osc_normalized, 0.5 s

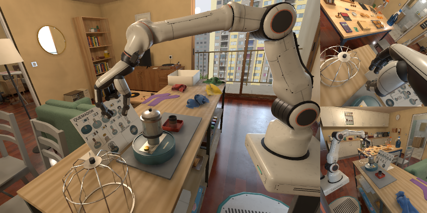R 741 146 1174, -1 0 -100, 99 16 -1, 35, tips 22 38 176, 33 94 178, 9 94 177, -14 57 92, -30 56 83. Camera 455 656 1426, 20 -89 -40, -98 -18 -8

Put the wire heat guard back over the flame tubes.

[0.195, 0.511, -0.277, -0.006, -0.007, -0.200, 0.48, 0.001, -0.030, 0.014, 0.006, 0.023, 0.009, 0.000, 0.021, 0.011, -0.001, -0.003, 0.018, 0.004, -0.001, 0.022]
